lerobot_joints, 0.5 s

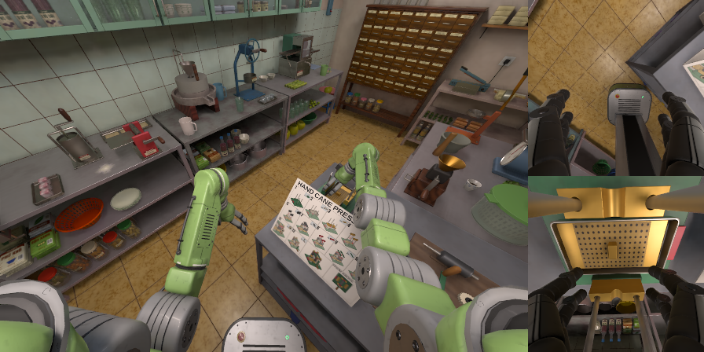R joints 19 49 19 22 44 -100 -123, 700 -344 70, 19 18 -96, -70 72 0, 92, tips 18 -54 147, 18 54 146, -18 54 147, -18 -54 147. L joints -8 -37 96 55 118 150 -144, 434 148 134, 0 0 -100, 0 -100 0, 126, tips 18 74 147, 18 -74 147, -18 -74 147, -18 74 147. Torso joints 723. Base. Camera 115 0 750, 69 1 -72, 1 -100 0
{"right_j1.pos": 18.6, "right_j2.pos": 48.9, "right_j3.pos": 19.3, "right_j4.pos": 22.2, "right_j5.pos": 44.4, "right_j6.pos": -100.0, "right_j7.pos": -122.6, "right_grip.pos": 73, "right_thumb_x.pos": 18.4, "right_thumb_y.pos": -54.2, "right_thumb_z.pos": 146.6, "right_index_x.pos": 18.4, "right_index_y.pos": 54.0, "right_index_z.pos": 146.5, "right_middle_x.pos": -18.4, "right_middle_y.pos": 53.7, "right_middle_z.pos": 146.6, "right_ring_x.pos": -18.4, "right_ring_y.pos": -53.6, "right_ring_z.pos": 146.6, "left_j1.pos": -7.8, "left_j2.pos": -37.2, "left_j3.pos": 95.9, "left_j4.pos": 54.7, "left_j5.pos": 118.5, "left_j6.pos": 149.6, "left_j7.pos": -143.7, "left_grip.pos": 100, "left_thumb_x.pos": 18.4, "left_thumb_y.pos": 74.0, "left_thumb_z.pos": 146.6, "left_index_x.pos": 18.4, "left_index_y.pos": -74.1, "left_index_z.pos": 146.5, "left_middle_x.pos": -18.4, "left_middle_y.pos": -74.1, "left_middle_z.pos": 146.5, "left_ring_x.pos": -18.4, "left_ring_y.pos": 74.1, "left_ring_z.pos": 146.5, "t1.pos": 722.8, "forward.pos": 0.0, "left.pos": 0.0, "turn_left.pos": 0.0}

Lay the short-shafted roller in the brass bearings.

{"right_j1.pos": 18.5, "right_j2.pos": 47.0, "right_j3.pos": 25.1, "right_j4.pos": 22.4, "right_j5.pos": 46.9, "right_j6.pos": -105.5, "right_j7.pos": -119.1, "right_grip.pos": 73, "right_thumb_x.pos": 18.4, "right_thumb_y.pos": -53.5, "right_thumb_z.pos": 146.6, "right_index_x.pos": 18.4, "right_index_y.pos": 54.1, "right_index_z.pos": 146.4, "right_middle_x.pos": -18.4, "right_middle_y.pos": 53.6, "right_middle_z.pos": 146.6, "right_ring_x.pos": -18.4, "right_ring_y.pos": -53.1, "right_ring_z.pos": 146.6, "left_j1.pos": -7.8, "left_j2.pos": -37.2, "left_j3.pos": 95.9, "left_j4.pos": 54.7, "left_j5.pos": 118.5, "left_j6.pos": 149.6, "left_j7.pos": -143.7, "left_grip.pos": 100, "left_thumb_x.pos": 18.4, "left_thumb_y.pos": 74.0, "left_thumb_z.pos": 146.6, "left_index_x.pos": 18.4, "left_index_y.pos": -74.1, "left_index_z.pos": 146.5, "left_middle_x.pos": -18.4, "left_middle_y.pos": -74.1, "left_middle_z.pos": 146.5, "left_ring_x.pos": -18.4, "left_ring_y.pos": 74.1, "left_ring_z.pos": 146.5, "t1.pos": 722.8, "forward.pos": -0.1, "left.pos": -0.1, "turn_left.pos": 0.0}
